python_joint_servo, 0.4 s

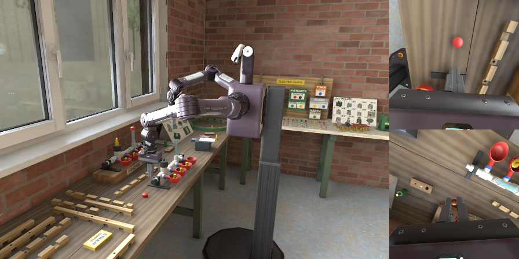R joints 117 23 -120 89 -72 25 126, 529 -118 225, 0 -1 -100, -48 88 -1, 11. L joints 107 63 -125 100 -69 4 34, 459 359 101, 0 0 -100, 100 -2 0, 0. Torso joints 733. Base. Camera -128 1502 692, 29 -92 -27, -95 -30 2
right.servo_j([2.047, 0.394, -2.087, 1.560, -1.256, 0.433, 2.194])
right.gripper.move(0.011)
left.servo_j([1.867, 1.098, -2.186, 1.739, -1.200, 0.073, 0.596])
left.gripper.move(0.000)
torso.move(0.733)
base.move(0.000, 0.000, 0.000)

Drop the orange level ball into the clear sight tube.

right.servo_j([2.005, 0.209, -1.971, 1.642, -1.237, 0.400, 2.487])
right.gripper.move(0.000)
left.servo_j([1.867, 1.097, -2.186, 1.739, -1.200, 0.073, 0.597])
